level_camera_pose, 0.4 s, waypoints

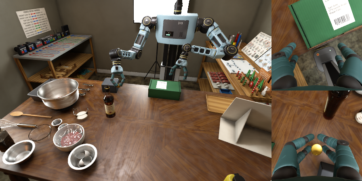R -129 555 887, 8 84 -54, -99 0 -15, 6, tips 18 -13 128, 19 9 127, -19 21 131, -19 -21 131. L 334 572 1042, -22 93 -30, -81 0 59, 102, tips 19 59 131, 19 -59 131, -19 -59 131, -19 59 131. Base. Camera 1581, -1 56 83, 100 1 0
R468639472508584446401500485006t500500500i500500500m500500500r500500500 L583643511478593470419500559102t500500500i500500500m500500500r500500500 B500500500

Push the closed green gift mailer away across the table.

R468639472508584446401500485005i500499500m500488496r500512496 L582655509478593470419500559102r500501500 B501500500
